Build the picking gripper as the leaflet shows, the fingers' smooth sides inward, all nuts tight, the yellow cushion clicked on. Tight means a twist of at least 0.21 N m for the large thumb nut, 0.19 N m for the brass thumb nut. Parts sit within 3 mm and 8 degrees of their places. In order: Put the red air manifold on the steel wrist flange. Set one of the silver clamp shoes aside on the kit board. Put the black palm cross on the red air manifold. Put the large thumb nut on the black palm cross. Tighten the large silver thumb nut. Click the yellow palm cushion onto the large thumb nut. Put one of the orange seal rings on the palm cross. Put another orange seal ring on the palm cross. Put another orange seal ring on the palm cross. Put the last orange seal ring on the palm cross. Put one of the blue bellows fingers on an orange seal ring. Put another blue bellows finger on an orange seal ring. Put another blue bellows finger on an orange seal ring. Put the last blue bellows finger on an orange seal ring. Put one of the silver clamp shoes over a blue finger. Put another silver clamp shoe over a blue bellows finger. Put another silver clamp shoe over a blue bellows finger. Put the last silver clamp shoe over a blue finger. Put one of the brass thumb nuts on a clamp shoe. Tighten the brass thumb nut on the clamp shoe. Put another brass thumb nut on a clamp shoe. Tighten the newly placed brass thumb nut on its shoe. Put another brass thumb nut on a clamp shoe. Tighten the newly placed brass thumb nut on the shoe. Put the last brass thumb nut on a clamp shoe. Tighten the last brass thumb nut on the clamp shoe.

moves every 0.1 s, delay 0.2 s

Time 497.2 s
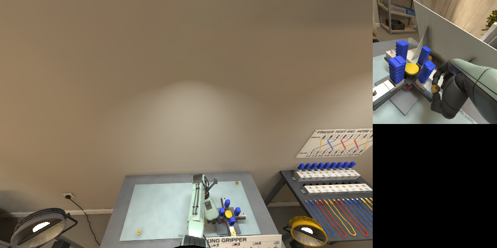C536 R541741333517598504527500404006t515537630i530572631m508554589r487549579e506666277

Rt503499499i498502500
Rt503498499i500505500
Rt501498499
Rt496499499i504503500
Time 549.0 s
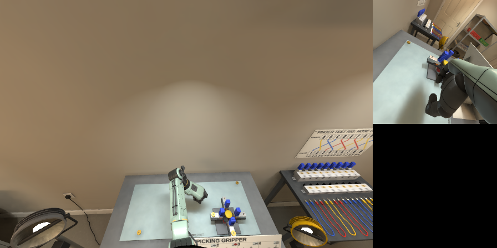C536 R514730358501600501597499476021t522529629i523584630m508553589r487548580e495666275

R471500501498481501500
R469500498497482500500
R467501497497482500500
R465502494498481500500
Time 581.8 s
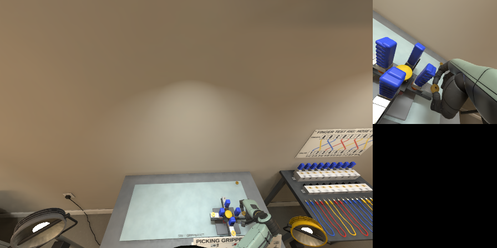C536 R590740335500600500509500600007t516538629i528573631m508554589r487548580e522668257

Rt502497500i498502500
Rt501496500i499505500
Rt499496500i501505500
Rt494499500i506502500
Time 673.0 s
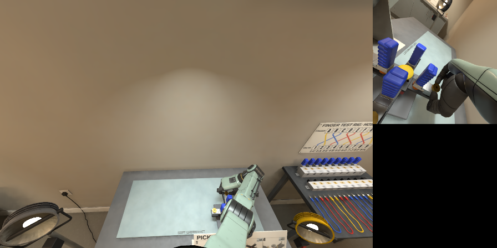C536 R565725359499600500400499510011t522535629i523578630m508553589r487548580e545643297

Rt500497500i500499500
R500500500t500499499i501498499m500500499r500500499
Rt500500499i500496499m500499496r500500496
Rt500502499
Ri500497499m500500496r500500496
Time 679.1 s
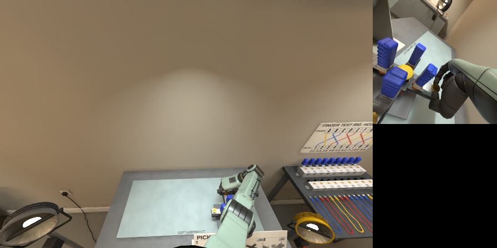C536 R565725359499600500400499510008t520538629i526575631m508554590r487549579e545642297

Rt501497499i499505499
Rt498498499i501504499
Rt492499500i507501500
Rt486501500i512497500
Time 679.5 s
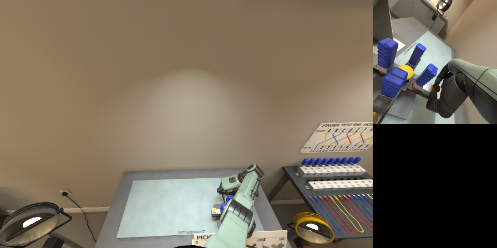C536 R565725359499600500400499510012t524535629i523578631m508554590r487549579e545643297

Rt485504500i513494500
Rt491505500i508494500
Rt498506500i502494500
Rt503506499i497494499
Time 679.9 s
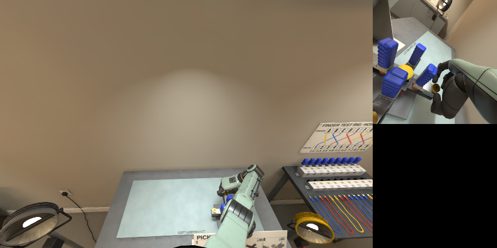C536 R565725359499600500400499510011t510536628i535577630m508554590r487549579e545643297

Rt504506499i496494499
Rt504503500
Rt504502500i497498499
Rt505501499i496499499
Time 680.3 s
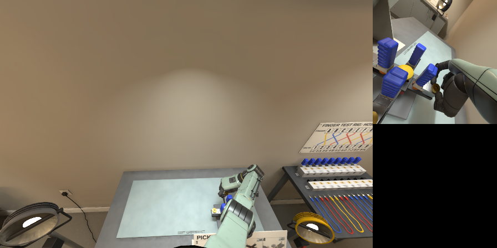C536 R565725359499600500400499510001t509542628i536570630m508554590r487549579e545643297

Rt507500499i495500499
Rt508500498i494500498
Rt509501498i494499498
Rt509502499i494498499
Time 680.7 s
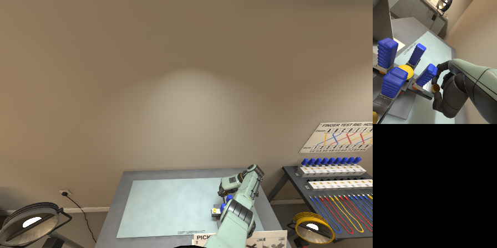C536 R565725359499600500400499510003t512540628i533572631m508554590r487549579e545643297

Rt508502499i496497499
hold
Rt503498500i499502500
Rt502497500i499505500
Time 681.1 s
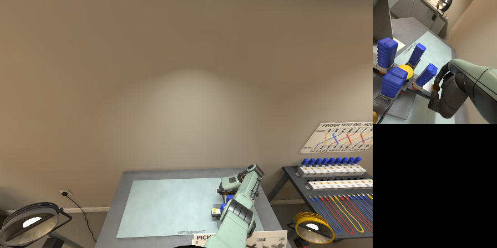C536 R565725359499600500400499510008t521537629i525575631m508554590r487549579e545642297

Rt500497500
Rt495499500i504502500
Rt488501500i510499500
Rt485503500i514495500
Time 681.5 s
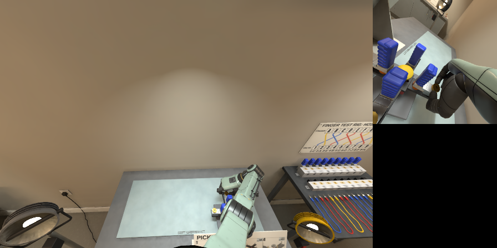C536 R565725359499600500400499510013t524534628i523580631m508554590r487549579e545643297

Rt488505500i510494500
Rt495505500i504494499
Rt501506499i499494498
Rt504506499i496494498
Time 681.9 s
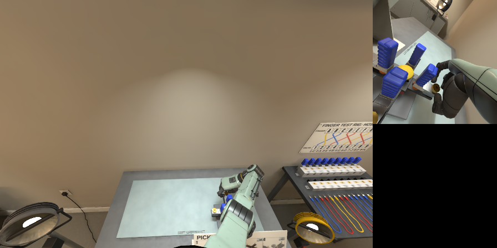C536 R565725359499600500400499510009t509537628i537576631m508554590r487549579e545643297

Rt505504499
hold
Rt505501499i497499499
Rt506500499i496499499
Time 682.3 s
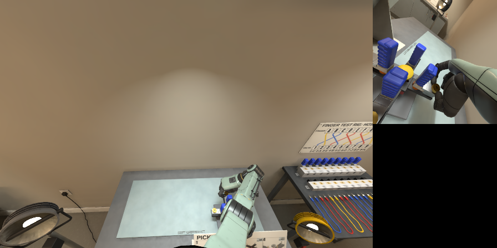C536 R565725359499600500400499510001t510542628i536570630m508554590r487549579e545643297

Rt507500499i494500499
Rt508501499i494499499
Rt509501499i494499499
Rt508502499i494498499
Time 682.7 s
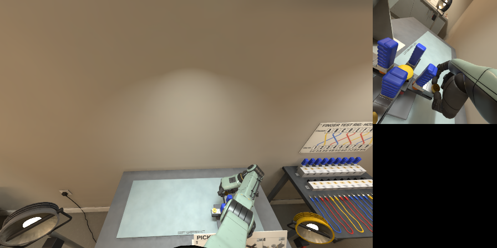C536 R565725359499600500400499510005t514539628i532573630m508554590r487549579e545642297

Rt507503499
Rt504499500i498501500
Rt502498499i499504500
Rt501497499i499505500
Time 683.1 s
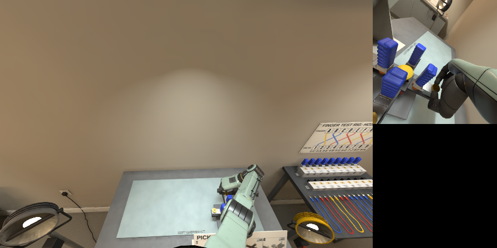C536 R565725359499600500400499510008t522537629i524575631m508554590r487549579e545642297

Rt497498500i502503500
Rt491499500i508500500
Rt486502500i513496499
Rt486504500i513494500
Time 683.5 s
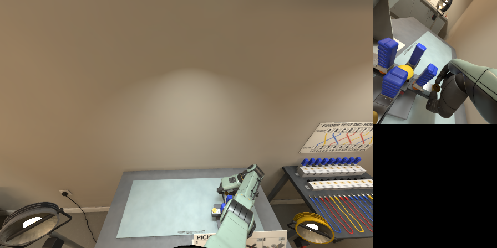C536 R565725359499600500400499510013t523534628i523580631m508554590r487549579e545643297

Rt492505500i507494500
Rt499506500i501494500
Rt504507499i497494498
Rt504506499i496494498
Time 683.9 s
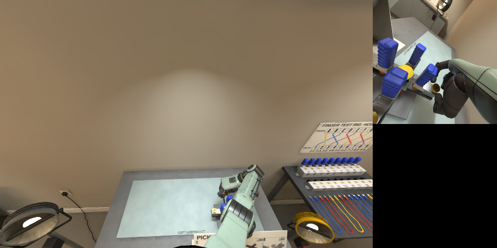C536 R565725359499600500400499510007t507538628i539575631m508554590r487549579e545643297

Rt504503499i497497499
Rt504501499i496499499
Rt506500499i496499499
Rt507500499i495500499
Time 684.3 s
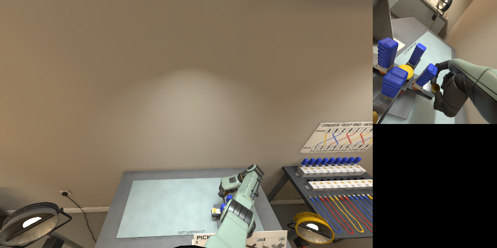C536 R565725359499600500400499510000t510542628i536570630m508554590r487549579e545643297

Rt508500499i494499499
Rt508501499i493499499
Rt508502499i494498499
Rt507503499
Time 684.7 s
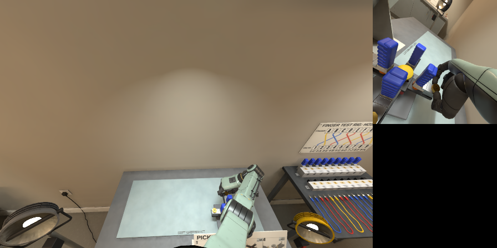C536 R565725359499600500400499510006t515539628i531574631m508554590r487549579e545643297

Rt506503498
Rt503498499i499502499
Rt502497500i499505500
Rt499497500i500505500
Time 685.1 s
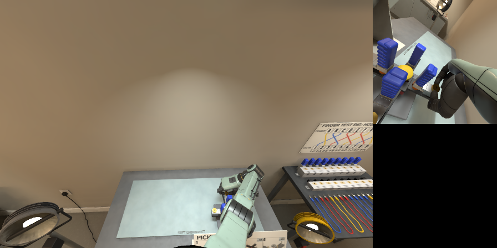C536 R565725359499600500400499510008t523537629i524575631m508554590r487549579e545643297

Rt494499500i506502500
Rt487501500i511498500
Rt485503500i513495500
Rt489505500i509494499
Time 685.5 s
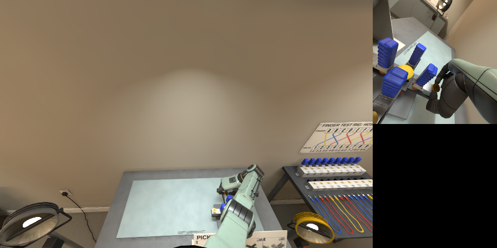C536 R565725359499600500400499510014t522534628i525580631m508554590r487549579e545643297

Rt496505500i503494499
Rt502506500i498494499
Rt505506499i496494499
hold
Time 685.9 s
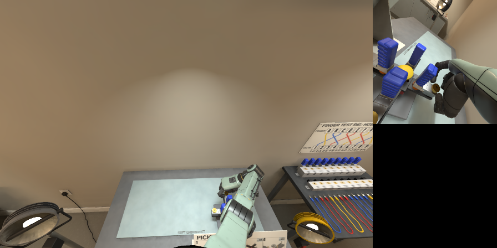C536 R565725359499600500400499510006t507539628i538574630m508554590r487549579e545643297

Rt504502499i497498499
Rt505501499i497499499
Rt506500499i495500499
Rt507500499i494500499
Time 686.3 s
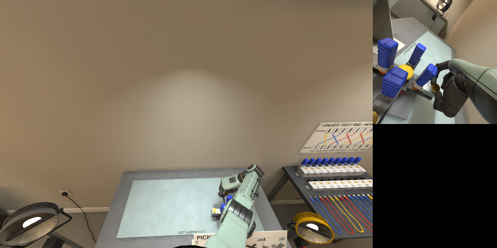C536 R565725359499600500400499510001t510542628i535571630m508554590r487549579e545643297

Rt509501499i494499499
Rt509502499i494498499
Rt508502499i495498499
Rt506503498
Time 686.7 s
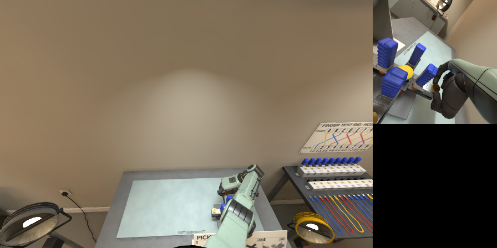C536 R565725359499600500400499510006t516538629i529574631m508554590r487549579e545643297

Rt503499500i498501500
Rt502497500i499504500
Ri499505500
Rt496498499i503503499
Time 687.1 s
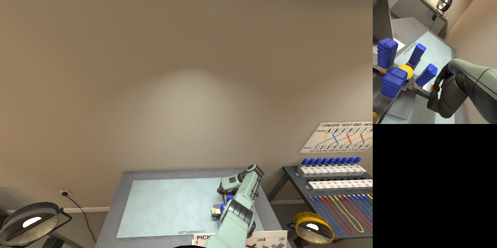C536 R565725359499600500400499510009t523537628i524576631m508554590r487549579e545643297

Rt490500500i510500500
Rt485503500i514496500
Rt487504500i512494500
Rt493505500i505494500
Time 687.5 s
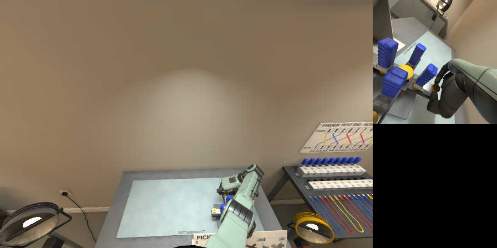C536 R565725359499600500400499510014t519534628i527580630m508554590r487549579e545643297

Rt500506499i499494499
Rt504507499i496494499
Rt505505500i496495499
hold
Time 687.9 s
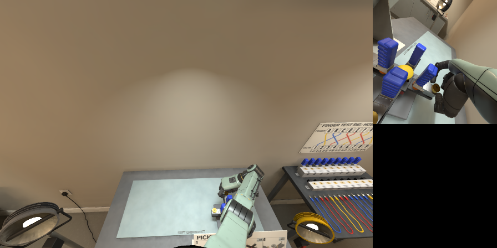C536 R565725359499600500400499510004t507540628i538573630m508554590r487549579e545643297

Rt504501499i497498499
Rt506500499i496499499
Rt508500499i495500499
Rt508500499i494500498
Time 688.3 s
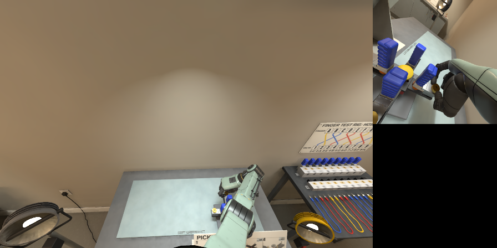C536 R565725359499600500400499510001t510542629i535571631m508554590r487549579e545643297

Rt509501498i494499498
Rt508502498i494498498
Rt507503499i496497499
Rt504499500i498500500
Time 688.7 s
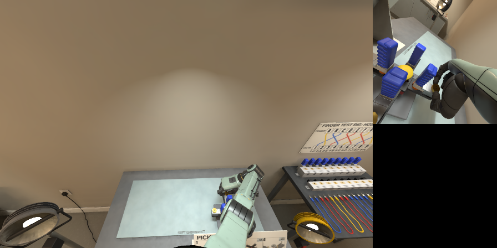C536 R565725359499600500400499510007t518538628i528575631m508554590r487549579e545642297

Rt503498500i499503500
Rt502497500i499505500
Rt498498500i501504500
Rt492499500i507501500
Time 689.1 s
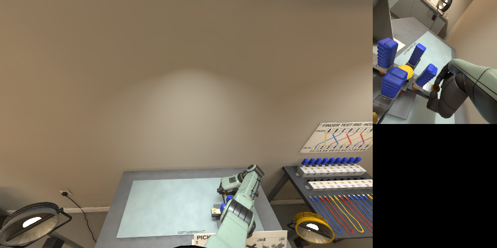C536 R565725359499600500400499510010t524536628i524577631m508554590r487549579e545643297

Rt486501500i512497500
Rt485504500i513494500
Rt491505500i508494500
Rt498506499i502494499
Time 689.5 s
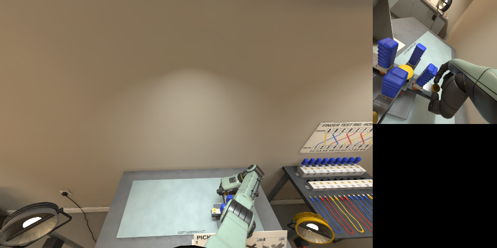C536 R565725359499600500400499510013t516535628i531579631m508554590r487549579e545643297

Rt503506499i497494498
Rt504506499i496494498
Rt504503500
Rt504502500i497498500
